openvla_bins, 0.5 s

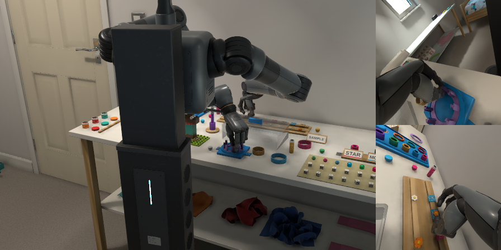R 286 -49 1944, 5 92 40, -37 -35 86, 12, tips 17 26 108, 26 66 109, 6 43 75, -13 40 66. L 191 87 1590, 9 95 31, -50 -22 84, 0, tips 17 -35 124, 24 -55 125, 6 -45 64, -14 -43 56. Base. Camera 725, -3 -93 -38

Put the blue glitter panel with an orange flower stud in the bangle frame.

130 128 126 131 192 157 33 128 128 128 128 128 128 128 128 128 128 128 128 128 128 128 128 128 128 0 128 128 128 128 128 128 128 128 128 128 128 128 128 128 128
